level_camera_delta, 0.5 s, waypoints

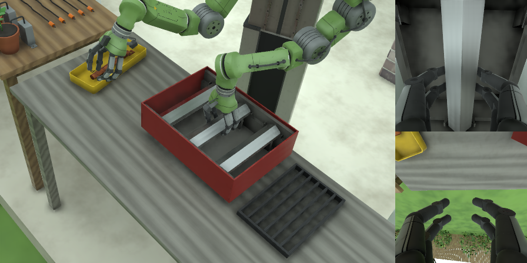R -240 1031 1219, -44 86 -27, 64 9 -76, 42, tips 19 -29 146, 18 29 146, -18 29 146, -18 -28 146. L 168 1155 1132, 0 100 -1, -69 0 72, 49, tips 18 32 146, 18 -33 146, -18 -33 146, -18 32 146. Base. Camera 1263, 6 73 69, 100 -8 0

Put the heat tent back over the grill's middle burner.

R500500500500500500501t500500500i500501500m500501500r500499500 L499502500500500500507t500504500i500496501m500497501r500503501 B500500500
